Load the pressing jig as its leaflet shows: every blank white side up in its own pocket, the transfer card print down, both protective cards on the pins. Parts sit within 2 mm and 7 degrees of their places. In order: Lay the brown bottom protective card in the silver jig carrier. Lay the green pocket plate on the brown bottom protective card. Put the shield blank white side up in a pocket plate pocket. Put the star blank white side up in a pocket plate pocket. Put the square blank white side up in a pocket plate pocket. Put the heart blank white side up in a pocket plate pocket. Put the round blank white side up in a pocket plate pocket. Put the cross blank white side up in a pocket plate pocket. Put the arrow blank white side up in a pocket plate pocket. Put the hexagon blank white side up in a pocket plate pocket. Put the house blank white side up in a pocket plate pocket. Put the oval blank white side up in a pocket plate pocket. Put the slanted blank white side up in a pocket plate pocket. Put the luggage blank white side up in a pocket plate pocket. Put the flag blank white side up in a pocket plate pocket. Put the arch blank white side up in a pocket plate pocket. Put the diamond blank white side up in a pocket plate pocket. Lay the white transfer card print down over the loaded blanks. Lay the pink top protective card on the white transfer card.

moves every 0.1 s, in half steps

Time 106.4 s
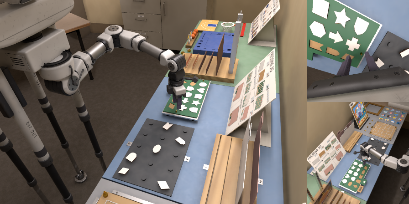C539 R513683463500600500532500405042e445612520

R441500370500446500500
R439502372498446502500
R439502372498446502500
R441500372500446500500e567500446
R443502375500446500500e572502434
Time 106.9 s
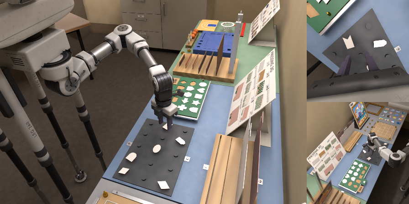C539 R498683430500600501573500431042e460609510

R447516389498452502500
R458532410498462502500
R475540446500476500500
R490536479
R498522496
